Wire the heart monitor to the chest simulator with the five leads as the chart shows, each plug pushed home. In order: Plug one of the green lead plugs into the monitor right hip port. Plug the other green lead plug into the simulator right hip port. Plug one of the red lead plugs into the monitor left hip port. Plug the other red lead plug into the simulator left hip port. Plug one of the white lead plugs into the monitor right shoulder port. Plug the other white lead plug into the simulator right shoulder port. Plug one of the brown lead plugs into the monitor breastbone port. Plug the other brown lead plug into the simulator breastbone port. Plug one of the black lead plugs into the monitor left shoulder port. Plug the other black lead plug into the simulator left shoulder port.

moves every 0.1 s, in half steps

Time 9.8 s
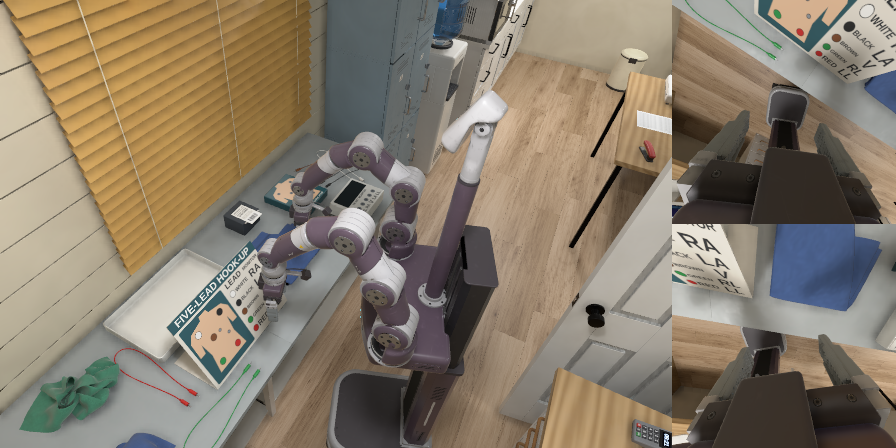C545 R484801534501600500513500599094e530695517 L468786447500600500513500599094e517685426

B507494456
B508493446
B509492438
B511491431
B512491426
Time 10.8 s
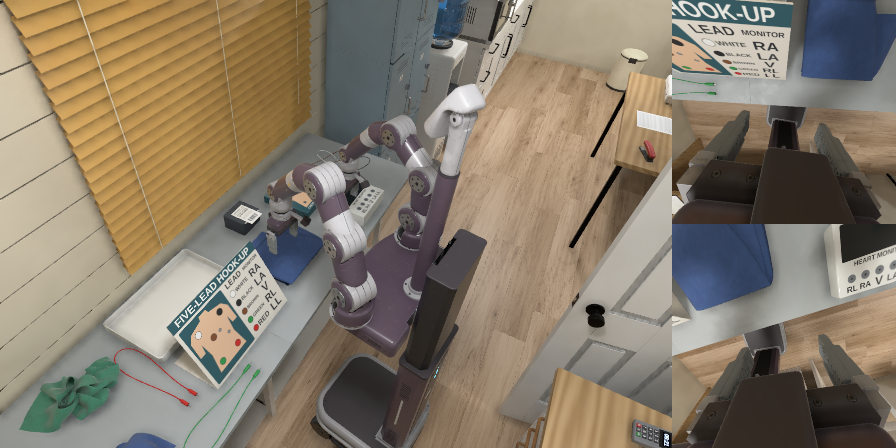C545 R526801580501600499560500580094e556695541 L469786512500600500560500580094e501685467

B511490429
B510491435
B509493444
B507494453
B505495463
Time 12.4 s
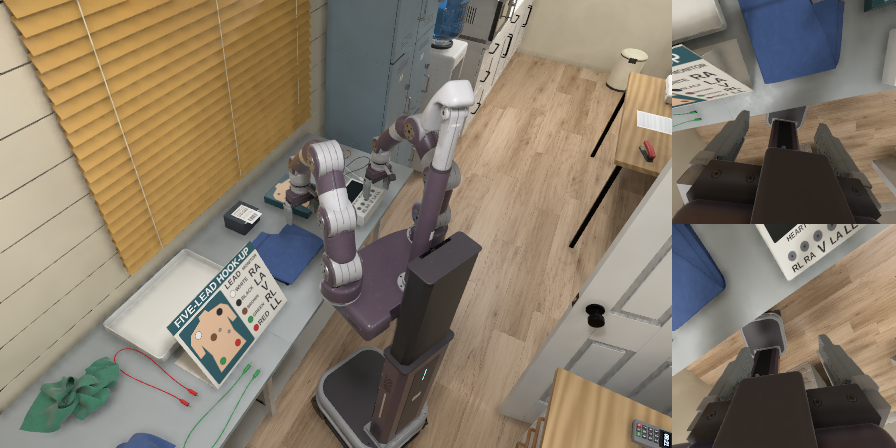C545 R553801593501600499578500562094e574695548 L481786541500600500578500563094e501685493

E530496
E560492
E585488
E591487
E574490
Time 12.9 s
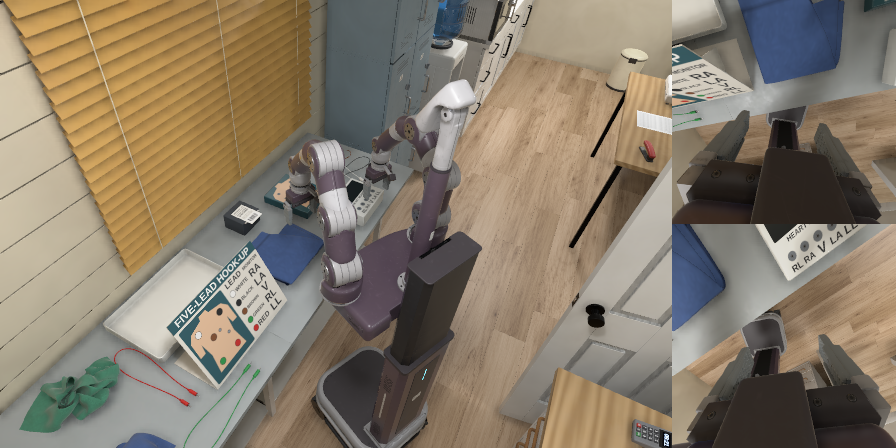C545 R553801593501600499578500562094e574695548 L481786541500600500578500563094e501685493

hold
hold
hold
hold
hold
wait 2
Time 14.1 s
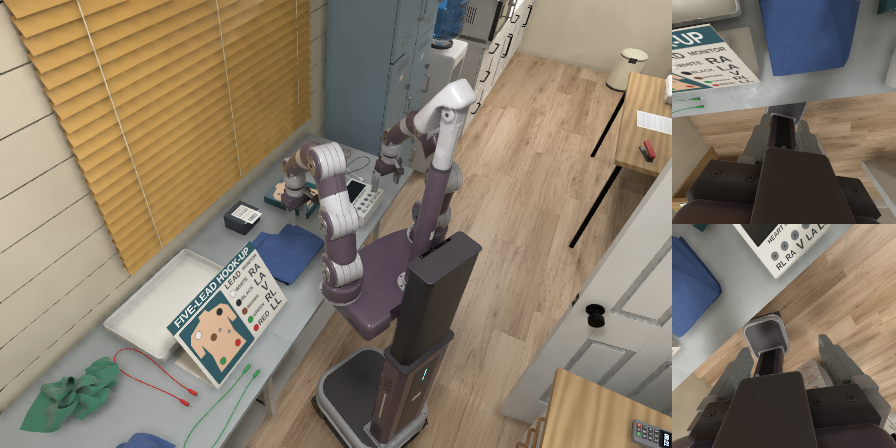C545 R563791593499600503587499550094e581687542 L478783529504600498570499572038e501682484

R615458500512552502500e541462461 L468550387493460489500e488502483
R618456500511556499500e536468455 L468556387493454489500
R618456500511554499500e528476458 L471556389494450488500e479504488
R612458500510548498500 L473556393493448487500
R604462498507538495500 L473556396494446485500
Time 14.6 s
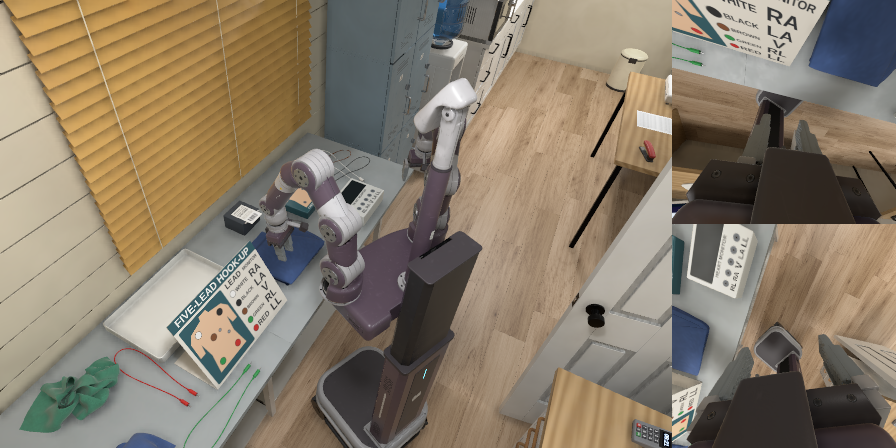C545 R593780593500599513600499506094e590680531 L469797501516599498534496594038e491684478

R588470499504524495500 L473558399496446486500
R571478501504512495500 L473556402497446488500
R554488500501506496500 L474556405497446488500
R537494499 L477556404498446486500
R520496501 L475556406500444487500
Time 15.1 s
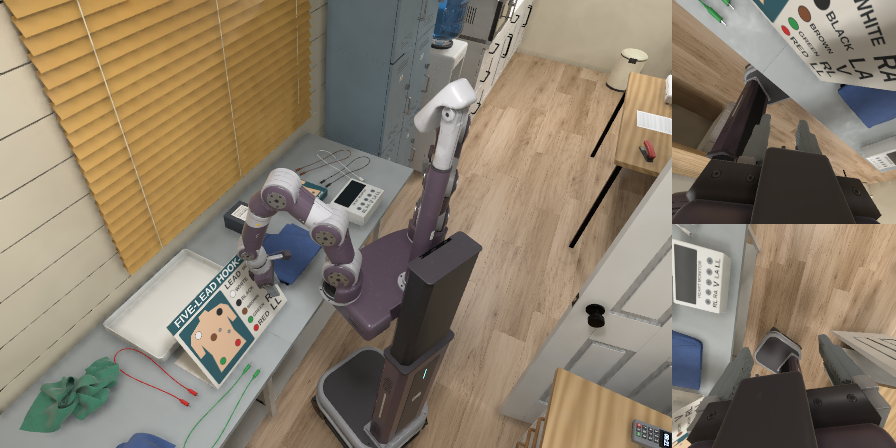C545 R609775593503599515600498493094e592679529 L463810479528596507490495599038e472694467

L474558405500444487500
L475562406500446487500
R501500498 L475564406502448488500
L477570407503448490500
L478576408503450490500
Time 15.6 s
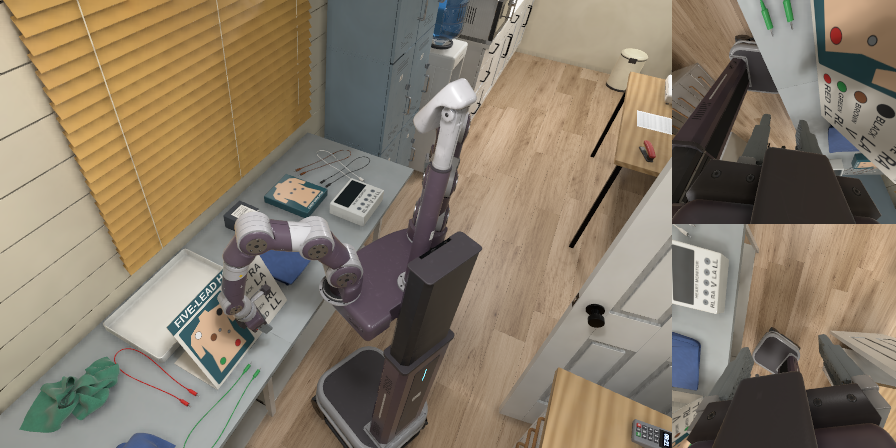C545 R611775593504599515600497493094e592679530 L455828452532591528439497579038e457711442

L479586411505452491500
L480592420503456493500
L486596435502464494500
Re500502500 L489594450502472497500e484592436
L494584469500482500500
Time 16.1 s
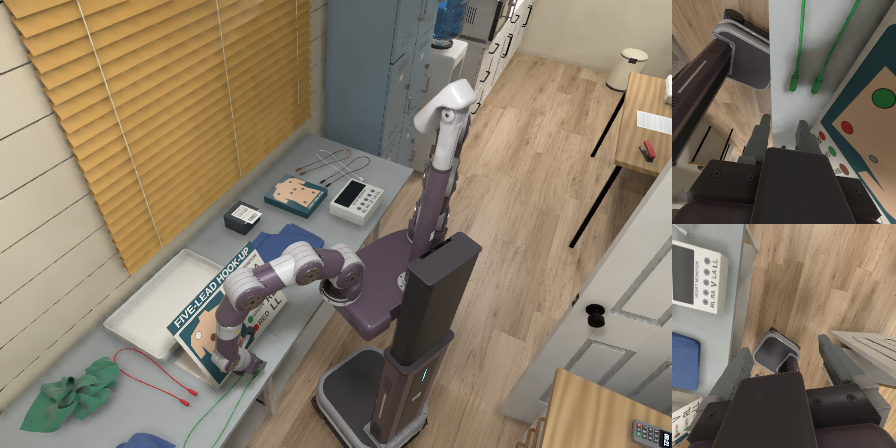C545 R611775593504599515600497493094e592679530 L450849434527586542416500554038e452737419

L498572483499490502500
L501552493
L502532497497498500500
L503516500
hold
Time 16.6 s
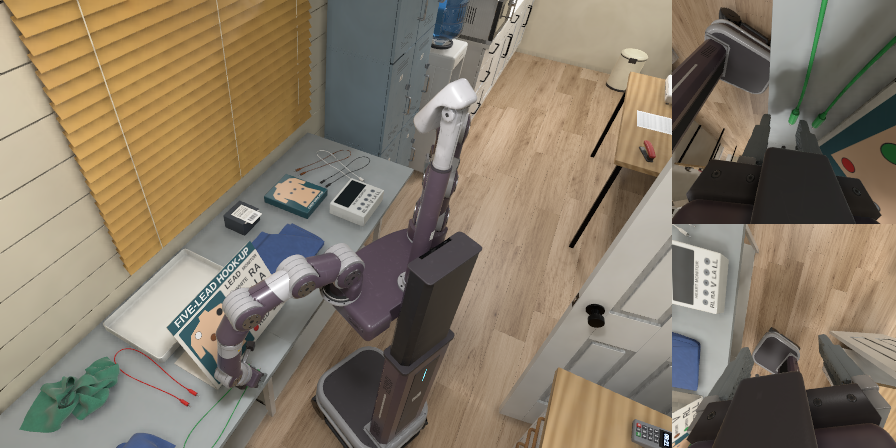C545 R611775593504599515600497493094e592679529 L449864430524586544412500548038e451749416

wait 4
R503500502 L502496501
hold
hold
hold
L495498506
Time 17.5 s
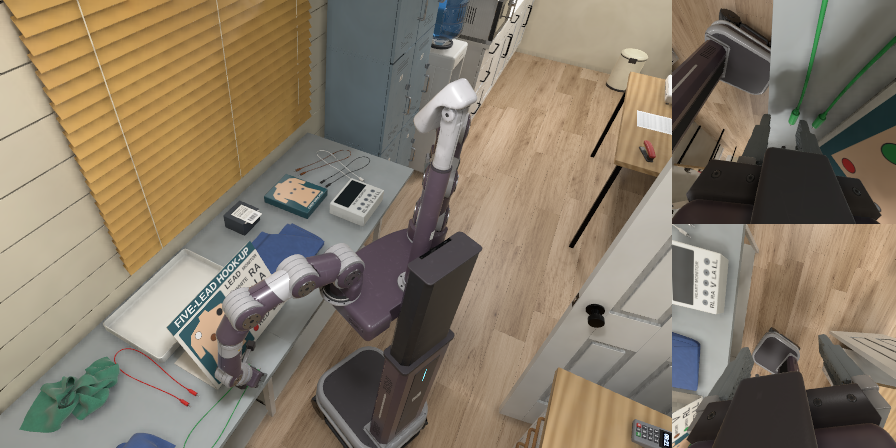C545 R611775593504599515600497493094e592679530 L449864430524587544412500548038e451748416

L487498510
L484502510
L486504512
L491502508
L498500503
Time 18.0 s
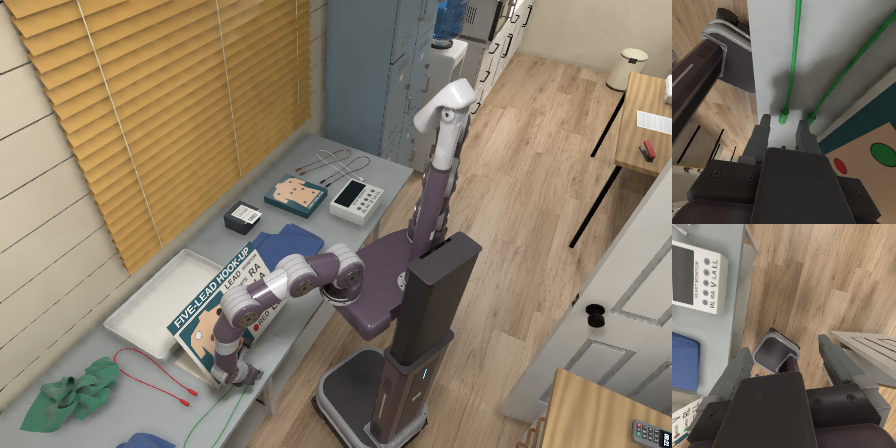C545 R611775593504599515600497493094e592679530 L446865433524587544412500548038e450749418

hold
hold
L502498501502500501490
L502500501
L503504500
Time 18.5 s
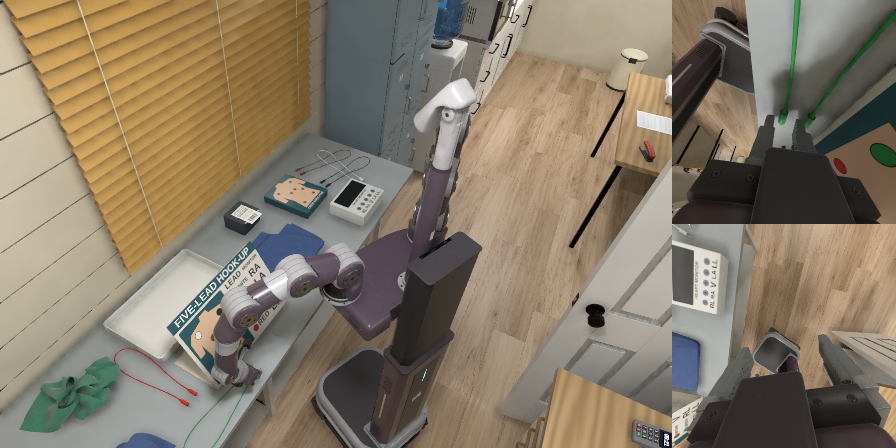C545 R611775593504599515600497493094e592679530 L446865433524586544412500548028e450750418

L503506500
L503504500
L503504500
L502506501
L502506501
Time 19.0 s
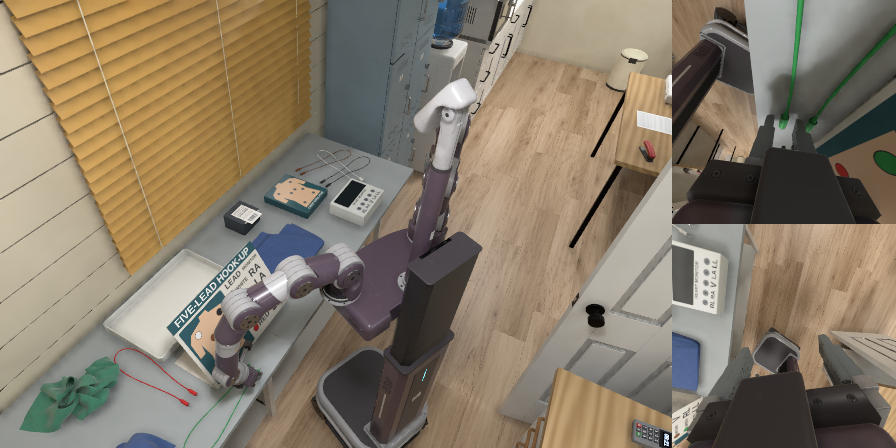C545 R611775593504599515600497493094e592679530 L446867433524586544412500548028e450752417

L502506501
L502506501
L502504501
L502504501499500502500
L503506500
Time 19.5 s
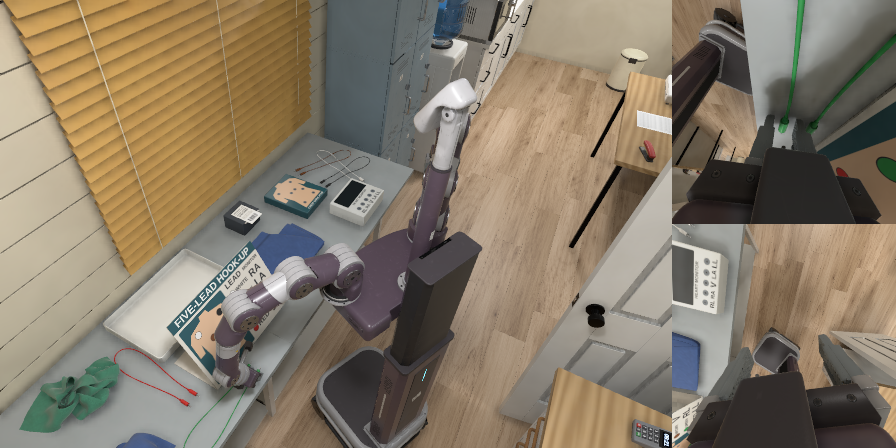C545 R611775593504599515600497493094e592679530 L446868433524587544412499548028e450753417

L502498501500500500500
hold
hold
hold
hold
hold
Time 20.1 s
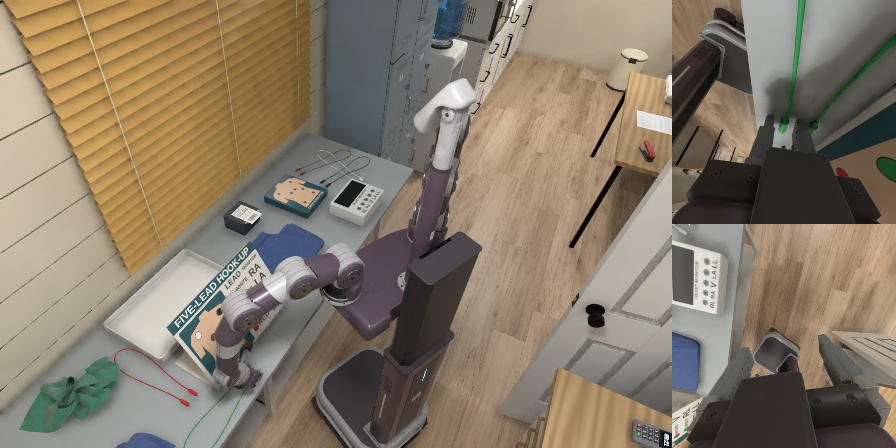C545 R611775593504599515600497493094e592679530 L446868433524586544412499548028e450753417

L502498501500500500472
hold
hold
hold
hold
hold
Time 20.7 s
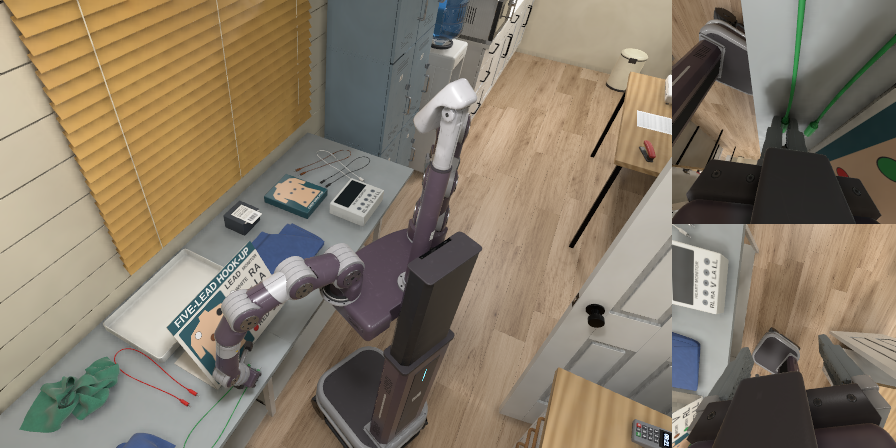C545 R611775593504599515600497493094e592679530 L446868433524586544412500548010e450753417

L503470505
L507438511
L512412523496506499500
L519398541494514498500
L528392561491524495500
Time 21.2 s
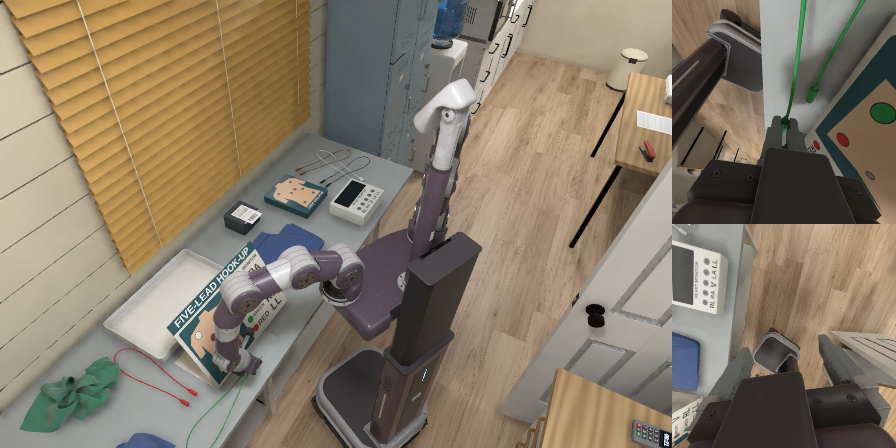C545 R611775593505599515600496493094e592679530 L448852437525588540414501552010e450735423

L537394576487530494500
L541404589484534495500
L545420597483536496500
L548438603480538499500
L550452604479538501500
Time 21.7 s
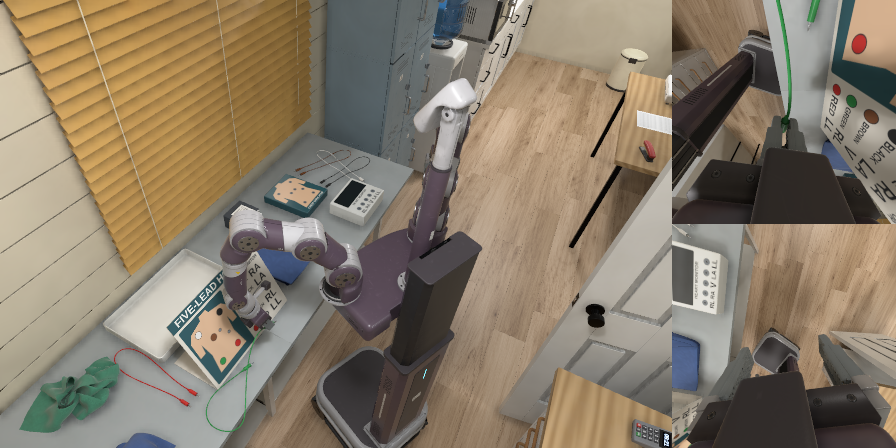C545 R611775593505599515600496493094e592679529 L459830460536592515434513574010e454710453

L550464604479540504500
L551472602479540507500
L550480601481540511500
L548484600482540513500
L548488597482540516500
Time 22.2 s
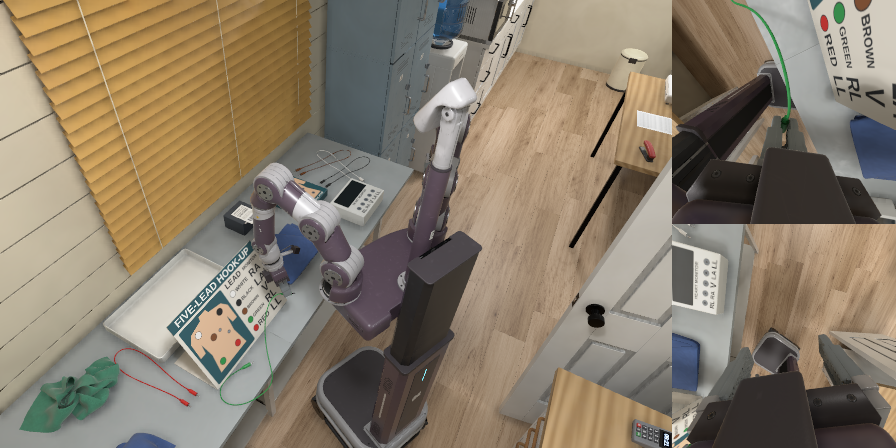C545 R611775593505599515600496493094e592679529 L472823487527595483463526589010e469701489

L549490596485540519500
L549494598488542521500
L548496600488544524500
L550498601490546528500
L551498602496546530500
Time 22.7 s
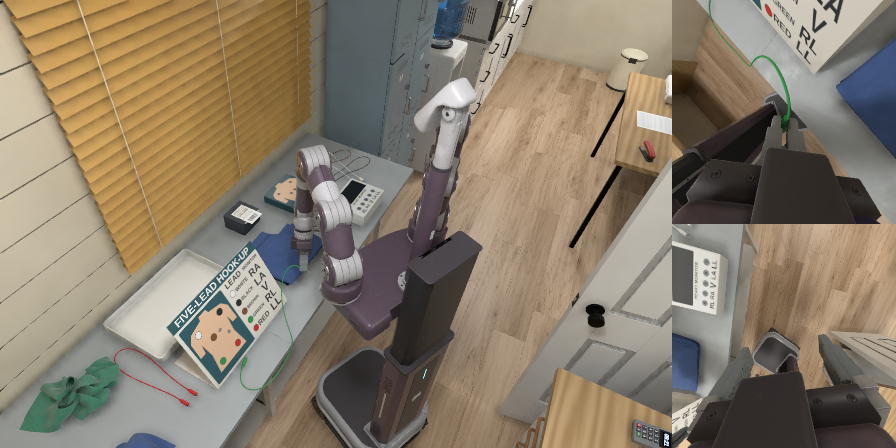C545 R611775594505599515600496493094e592679529 L485822513495594465492534594010e495703513

L552500605501548531500
L553502607504550534500
L553502609509550533500
L553500609515552532500
L552500608519552531500
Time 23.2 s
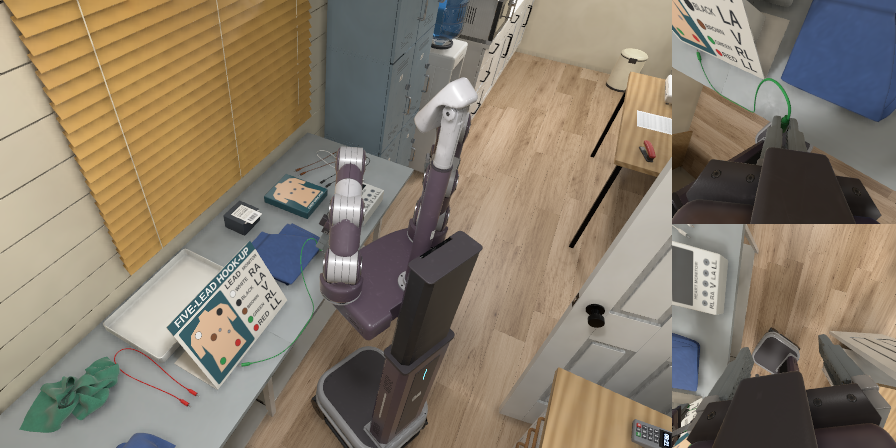C545 R611775594504599515600496493094e592679529 L499822541455587481524533591010e522710522

L552502608522552527500
L553502609524552524500
L553502609528552520500
L553502609530550517500
Re502502501 L555504608530550514500e537536512
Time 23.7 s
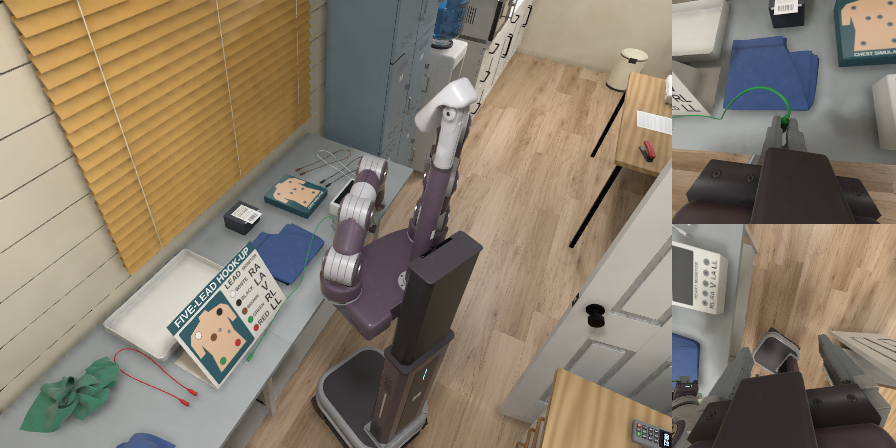C545 R611775594504599515600497493094e592679529 L512822567438576519554524581010e538720524

L555504611531550509500
L557506612529548505500
L557510612529546502500
L557512615527546501500
L557518617525544497500
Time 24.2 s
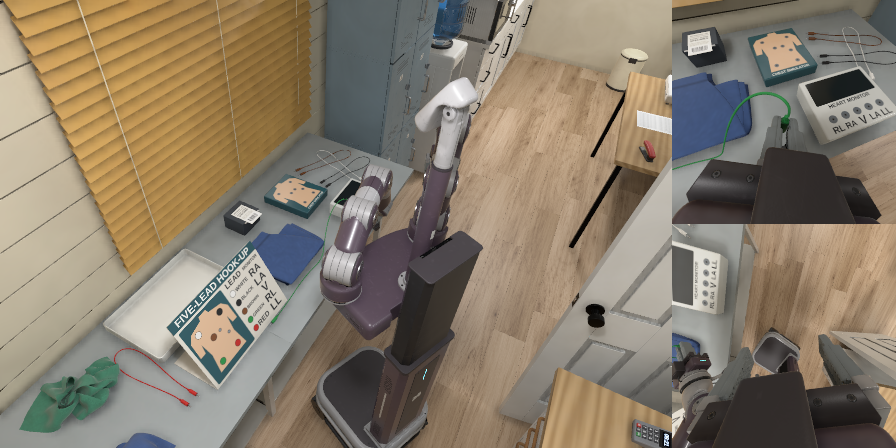C545 R611775594504599515600497493094e592679529 L528825600452560563584511554010e542732528

L556526616522542495500
L551538602519536495500
L543546583515528497500
L529552557511520496500
L518554532507512498500
